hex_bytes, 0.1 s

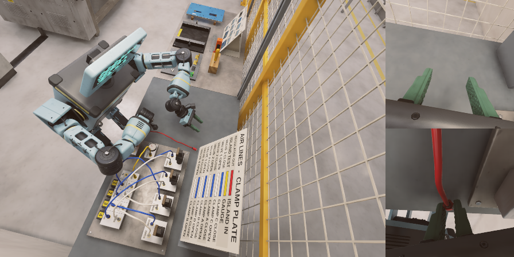R -242 1026 578, -40 91 5, 8 9 -99, 15. L 145 945 593, 78 57 -25, -30 0 -95, 57. Base. Camera 1062, 10 85 52, 99 -11 0

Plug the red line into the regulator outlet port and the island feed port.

8048057FB80F83980DFFF7A68E78598008008007AC800800800
